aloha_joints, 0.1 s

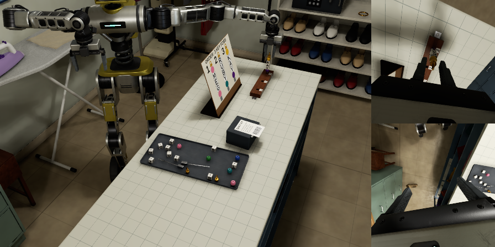R joints 118 29 -95 110 -64 90 -100, 357 -69 332, 0 0 -100, 0 100 0, 110. L joints 103 119 -100 41 -95 86 82, -32 776 143, 0 0 -100, 35 94 0, 30. Torso joints 473. Base. Camera 1679 347 1113, -77 -2 -64, 1 100 -4
[1.800, 2.083, -1.754, 0.719, -1.659, 1.495, 1.434, 0.28, 2.053, 0.509, -1.650, 1.922, -1.123, 1.576, -1.744, 1.00, 0.473, 0.000, 0.000, 0.000]

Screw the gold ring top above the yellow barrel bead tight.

[1.799, 2.083, -1.754, 0.718, -1.658, 1.495, 1.443, 0.08, 2.053, 0.509, -1.650, 1.922, -1.123, 1.577, -1.744, 1.00, 0.473, 0.000, 0.000, 0.000]
